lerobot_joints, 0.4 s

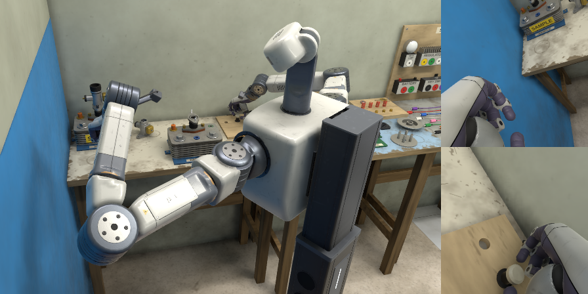R joints 81 67 -96 85 71 -40 28, 624 -434 26, 0 0 -100, 100 0 0, 20, tips 17 23 107, 17 71 108, 7 44 74, -10 40 66, -22 39 60. L joints 104 94 -68 134 93 -87 35, 376 353 293, 0 0 -100, -100 9 0, 7, tips 18 -31 107, 18 -63 108, 6 -43 74, -10 -40 66, -21 -39 60. Torso joints 652. Base. Camera -475 832 879, 59 -62 -52, -71 -70 3
{"right_j1.pos": 80.6, "right_j2.pos": 66.6, "right_j3.pos": -96.3, "right_j4.pos": 84.8, "right_j5.pos": 70.5, "right_j6.pos": -40.4, "right_j7.pos": 28.2, "right_grip.pos": 21, "right_thumb_x.pos": 16.8, "right_thumb_y.pos": 22.7, "right_thumb_z.pos": 106.7, "right_index_x.pos": 16.7, "right_index_y.pos": 71.4, "right_index_z.pos": 107.6, "right_middle_x.pos": 6.5, "right_middle_y.pos": 43.9, "right_middle_z.pos": 74.3, "right_ring_x.pos": -9.8, "right_ring_y.pos": 40.1, "right_ring_z.pos": 65.9, "right_little_x.pos": -21.5, "right_little_y.pos": 38.7, "right_little_z.pos": 59.8, "left_j1.pos": 104.4, "left_j2.pos": 94.3, "left_j3.pos": -67.8, "left_j4.pos": 133.6, "left_j5.pos": 93.4, "left_j6.pos": -86.7, "left_j7.pos": 35.5, "left_grip.pos": 7, "left_thumb_x.pos": 17.7, "left_thumb_y.pos": -31.1, "left_thumb_z.pos": 106.8, "left_index_x.pos": 17.9, "left_index_y.pos": -63.2, "left_index_z.pos": 108.0, "left_middle_x.pos": 6.1, "left_middle_y.pos": -43.0, "left_middle_z.pos": 73.8, "left_ring_x.pos": -10.2, "left_ring_y.pos": -40.4, "left_ring_z.pos": 66.2, "left_little_x.pos": -21.1, "left_little_y.pos": -38.9, "left_little_z.pos": 59.6, "t1.pos": 651.8, "forward.pos": 0.0, "left.pos": 0.0, "turn_left.pos": 0.0}

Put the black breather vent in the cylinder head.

{"right_j1.pos": 80.6, "right_j2.pos": 66.6, "right_j3.pos": -96.3, "right_j4.pos": 84.7, "right_j5.pos": 70.5, "right_j6.pos": -40.4, "right_j7.pos": 28.2, "right_grip.pos": 13, "right_thumb_x.pos": 17.8, "right_thumb_y.pos": 27.7, "right_thumb_z.pos": 106.7, "right_index_x.pos": 17.7, "right_index_y.pos": 66.4, "right_index_z.pos": 107.6, "right_middle_x.pos": 6.6, "right_middle_y.pos": 43.9, "right_middle_z.pos": 74.5, "right_ring_x.pos": -9.8, "right_ring_y.pos": 40.4, "right_ring_z.pos": 65.4, "right_little_x.pos": -21.3, "right_little_y.pos": 38.6, "right_little_z.pos": 59.8, "left_j1.pos": 104.4, "left_j2.pos": 94.3, "left_j3.pos": -67.8, "left_j4.pos": 133.6, "left_j5.pos": 93.4, "left_j6.pos": -86.7, "left_j7.pos": 35.5, "left_grip.pos": 7, "left_thumb_x.pos": 18.0, "left_thumb_y.pos": -30.9, "left_thumb_z.pos": 106.8, "left_index_x.pos": 18.0, "left_index_y.pos": -62.8, "left_index_z.pos": 107.9, "left_middle_x.pos": 5.9, "left_middle_y.pos": -43.2, "left_middle_z.pos": 73.8, "left_ring_x.pos": -9.9, "left_ring_y.pos": -40.0, "left_ring_z.pos": 65.5, "left_little_x.pos": -21.3, "left_little_y.pos": -39.4, "left_little_z.pos": 59.0, "t1.pos": 651.8, "forward.pos": -0.1, "left.pos": -0.1, "turn_left.pos": 0.0}
